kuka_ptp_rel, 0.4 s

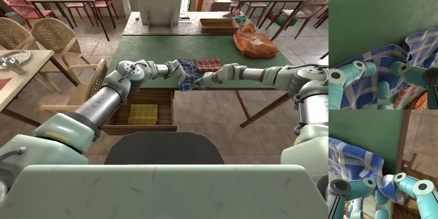R joints 84 43 -115 77 -80 28 41, 649 -231 831, 44 44 -79, -85 48 -21, 1, tips 0 -9 143, 8 4 143, -8 2 143. L joints 80 -10 -119 40 -109 35 89, 709 -129 826, 55 -32 -77, 77 56 31, 25, tips 0 21 147, 17 -11 146, -18 -10 147. Torso joints 370. Base. Head 0 58. Camera 95 -3 1389, 53 0 -85, 0 -100 0

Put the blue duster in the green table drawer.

R: PTP_REL {A1 0.09, A2 -0.02, A3 -0.09, A4 0.10, A5 -0.11, A6 -0.08, A7 0.22}
R: GRIP(25.5)
L: PTP_REL {A1 5.20, A2 2.50, A3 -3.80, A4 9.12, A5 -2.36, A6 -0.23, A7 9.10}
L: GRIP(33.3)
L: SET_thumb({thumb_x 0.0, thumb_y 2.0, thumb_z 0.0})
L: SET_index({index_x 2.3, index_y -1.0, index_z -0.5})
L: SET_middle({middle_x -1.1, middle_y -0.1, middle_z 0.0})
